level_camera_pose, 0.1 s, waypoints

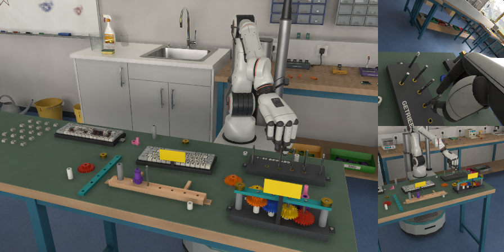R 323 556 1032, 2 100 -7, 36 -7 -93, 6, tips 21 47 177, 22 86 178, 9 62 102, -14 58 90, -30 55 83. Base. Camera 1513, 0 41 91, 100 0 0
R581639508502600493536493407006t500500500i500500500m500500500r500500500l500500500 B500500500

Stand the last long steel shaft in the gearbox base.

R580633508502600493536493407007t500499500i500501500m499500503r500500502l501500501
